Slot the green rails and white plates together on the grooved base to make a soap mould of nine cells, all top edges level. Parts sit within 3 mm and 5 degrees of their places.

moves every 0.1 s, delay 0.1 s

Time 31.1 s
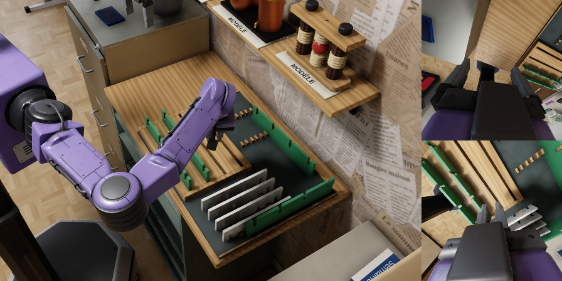C548 R506718447500596528600500501017e457670363 L443688550500600500569500427094e361621539

R545499469493526501500
R544500469493526501500
R544501469493526501500
R544502469493526502500
R544503470493526502500
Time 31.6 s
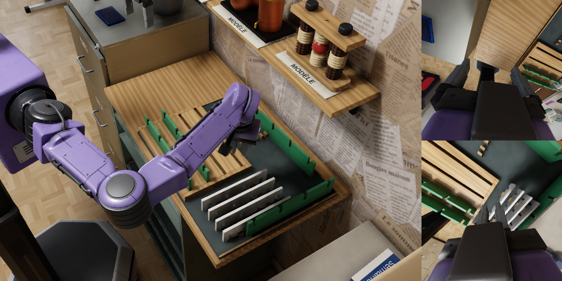C548 R523718435506598518594500466017e460672367 L444688550500600500569500427094e361621539

R543504470493527503500
R543506470493527503500
R542508470493526504500
R542511470494526504500e518511526
R541513471495525504500e518512529
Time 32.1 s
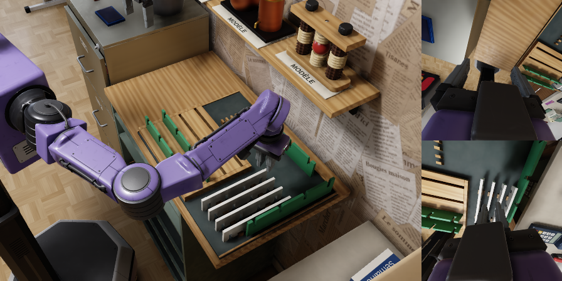C548 R539720423505600507576501436017e467675374 L443688550500600500569500427094e361621539

R538517473495523504500e517513531
R533521476496521503500
R526526481497517503500
R519529486498513502500
R512527491
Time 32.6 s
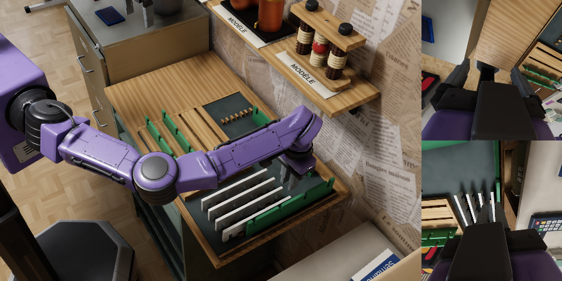C548 R553728413501600501555500416017e474679385 L444688550500600500569500427094e361621539

R507523495499504500500
R503516498
R501510500
hold
hold
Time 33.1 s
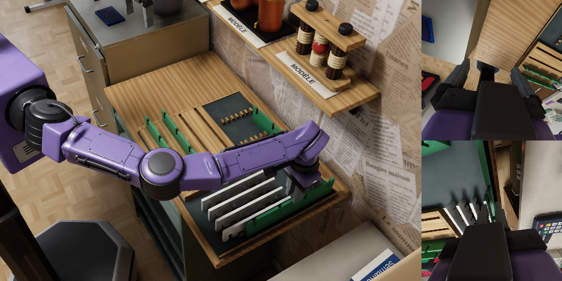C548 R555735411500600500550500413017e474681388 L444688550500600500569500427094e361621539

hold
hold
R500505500
R500510499
R500514499
R500514500
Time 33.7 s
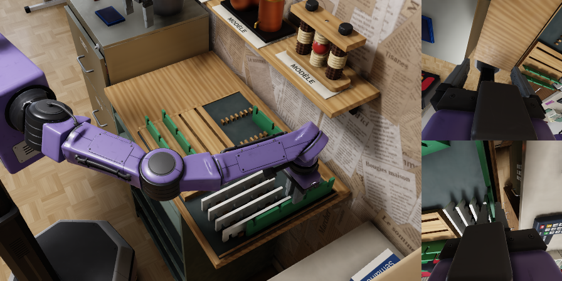C548 R555737411500600500550500414017e474681388 L443688550500600500569500427094e361621539

R500512500
R500509501
hold
hold
hold
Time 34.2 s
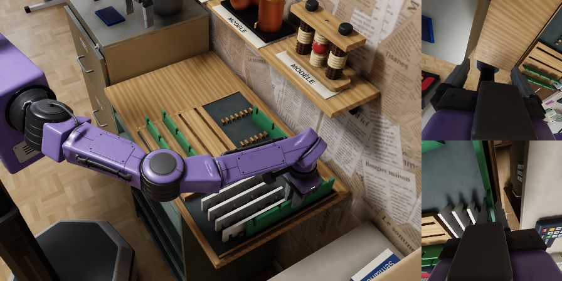C548 R555741411500600500550500414017e474682388 L444688550500600500569500427094e361621539

R500500500500499500482
hold
hold
R500500500500500500500
R500498500
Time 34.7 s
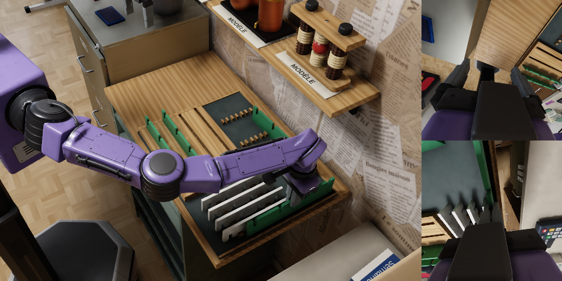C548 R555741411500600500551500414007e474682388 L444688550500600500569500427094e361621539

R500490500
R499479500
R499462500
R498448501
R496440503500497500500e501487500
R492440508500494500500e500488499
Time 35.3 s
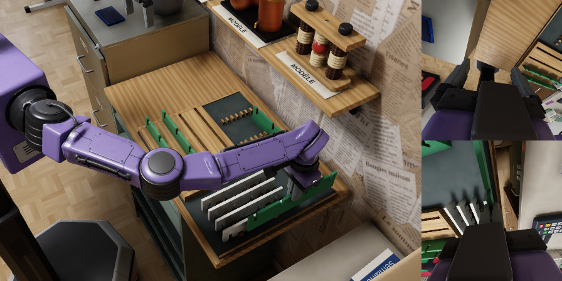C548 R555730411500600500551500414007e474678387 L444688550500600500569500427094e361621539

R485446514500489500500e497490494
R478453520500484500500e496491491
R471463526500480499500e494494487
R466473531500476499500
R463484534501474500500
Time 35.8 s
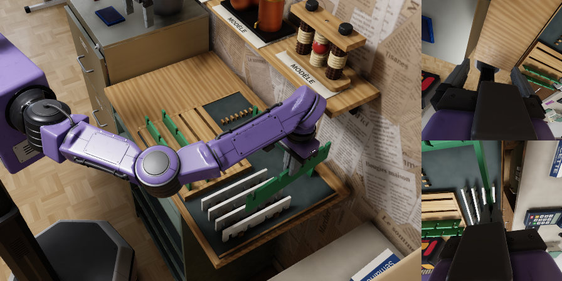C548 R548710418501600500565499424007e473675383 L444688550500600500569500427094e361621539

R461492535501473500500
R461497536501473501500
R461499536501473500500
R461500536501473501500
R461500536501473500500
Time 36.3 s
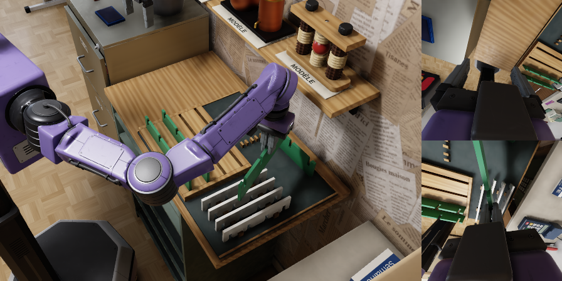C548 R534707431502600501587499451007e470674379 L444688550500600500569500427094e361621539

R461501536501473501500
R461501536501472500500
R461500536501473501500
R461500535501473500500e503504506 Le501500500
R461500535501473501500
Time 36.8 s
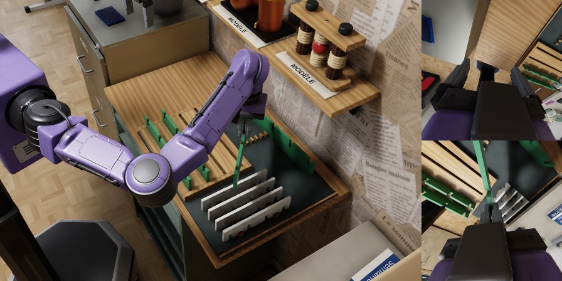C548 R520707445501600503599499486007e470674379 L444688550500600500569500427094e361621539

R461500535501473500500
R462501535501473501500
R461503535501473501500
R462507534501474501500
R463512533501475500500
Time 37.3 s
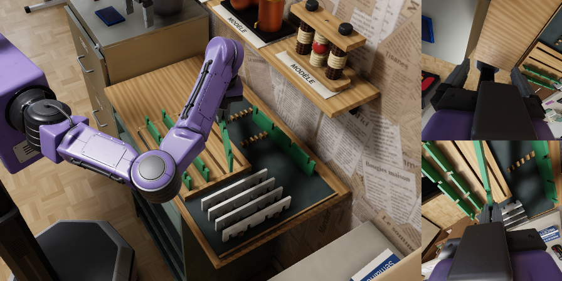C548 R505708459499600504598500522007e473676384 L444688550500600500569500427094e361621539

R467519530501478500500e506511515
R472526525501481500500e504514511
R480531518501486501500
R486533512501490501500
R492529507
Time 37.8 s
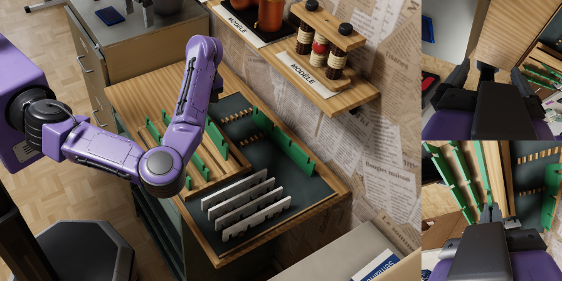C548 R494717470498600504588500548007e475680388 L444688550500600500569500427094e361620539

R496524503
R498517501
R499513500
R500509500
R500506500
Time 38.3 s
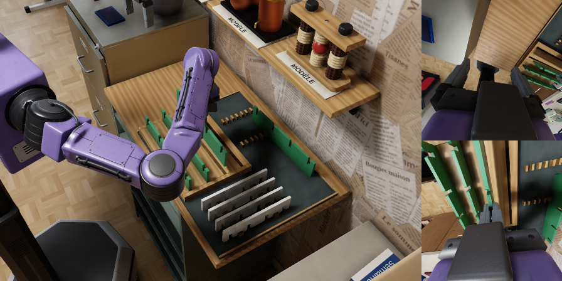C548 R492725471497600505586500551007e474682388 L444688550500600500569500427094e361620539

hold
hold
hold
hold
R500502500
R500505500499500499500
